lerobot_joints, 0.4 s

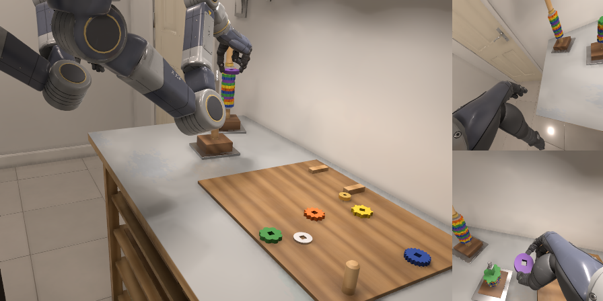R joints 26 56 -30 94 6 -107 65, 597 -272 284, 29 22 -93, 61 -79 0, 26, tips 15 17 124, 15 71 125, 7 45 63, -10 43 56, -22 41 51. L joints -53 62 61 113 -45 -97 -36, 489 163 240, 0 0 -100, -100 0 0, 96, tips 15 12 123, 21 -106 124, 4 -106 125, -13 -107 122, -28 -104 102. Torso joints 560. Base. Camera -504 -727 501, 86 36 -37, 40 -91 5
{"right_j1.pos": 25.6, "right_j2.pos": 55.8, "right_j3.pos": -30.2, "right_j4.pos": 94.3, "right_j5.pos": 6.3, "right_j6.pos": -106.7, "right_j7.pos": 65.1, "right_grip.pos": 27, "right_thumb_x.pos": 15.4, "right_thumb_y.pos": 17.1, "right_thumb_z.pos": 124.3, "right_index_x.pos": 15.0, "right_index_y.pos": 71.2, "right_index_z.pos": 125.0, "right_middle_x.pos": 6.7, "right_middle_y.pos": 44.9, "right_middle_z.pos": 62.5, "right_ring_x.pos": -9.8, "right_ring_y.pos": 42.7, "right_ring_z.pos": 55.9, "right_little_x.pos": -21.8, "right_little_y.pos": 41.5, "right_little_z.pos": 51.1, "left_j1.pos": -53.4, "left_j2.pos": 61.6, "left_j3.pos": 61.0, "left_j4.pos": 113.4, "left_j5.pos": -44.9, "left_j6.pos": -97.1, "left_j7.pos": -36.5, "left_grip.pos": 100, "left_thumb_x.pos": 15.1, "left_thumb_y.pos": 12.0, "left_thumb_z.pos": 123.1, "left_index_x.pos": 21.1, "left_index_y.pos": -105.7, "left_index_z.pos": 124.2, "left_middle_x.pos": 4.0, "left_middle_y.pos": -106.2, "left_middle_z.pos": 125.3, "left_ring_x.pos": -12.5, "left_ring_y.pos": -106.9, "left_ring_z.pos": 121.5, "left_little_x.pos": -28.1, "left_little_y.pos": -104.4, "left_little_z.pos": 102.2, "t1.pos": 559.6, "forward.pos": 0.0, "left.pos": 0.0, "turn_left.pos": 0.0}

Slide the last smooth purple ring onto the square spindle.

{"right_j1.pos": 16.5, "right_j2.pos": 61.3, "right_j3.pos": -32.4, "right_j4.pos": 84.8, "right_j5.pos": 3.2, "right_j6.pos": -106.1, "right_j7.pos": 74.1, "right_grip.pos": 12, "right_thumb_x.pos": 16.1, "right_thumb_y.pos": 26.9, "right_thumb_z.pos": 122.8, "right_index_x.pos": 16.1, "right_index_y.pos": 62.1, "right_index_z.pos": 123.5, "right_middle_x.pos": 6.6, "right_middle_y.pos": 44.9, "right_middle_z.pos": 62.4, "right_ring_x.pos": -10.0, "right_ring_y.pos": 42.7, "right_ring_z.pos": 55.7, "right_little_x.pos": -21.5, "right_little_y.pos": 41.4, "right_little_z.pos": 51.1, "left_j1.pos": -53.4, "left_j2.pos": 61.7, "left_j3.pos": 60.9, "left_j4.pos": 113.5, "left_j5.pos": -45.0, "left_j6.pos": -97.2, "left_j7.pos": -36.5, "left_grip.pos": 100, "left_thumb_x.pos": 15.1, "left_thumb_y.pos": 12.0, "left_thumb_z.pos": 123.1, "left_index_x.pos": 21.1, "left_index_y.pos": -105.7, "left_index_z.pos": 124.2, "left_middle_x.pos": 4.0, "left_middle_y.pos": -106.2, "left_middle_z.pos": 125.3, "left_ring_x.pos": -12.5, "left_ring_y.pos": -106.9, "left_ring_z.pos": 121.5, "left_little_x.pos": -28.1, "left_little_y.pos": -104.4, "left_little_z.pos": 102.2, "t1.pos": 559.1, "forward.pos": -0.2, "left.pos": -0.1, "turn_left.pos": 0.0}
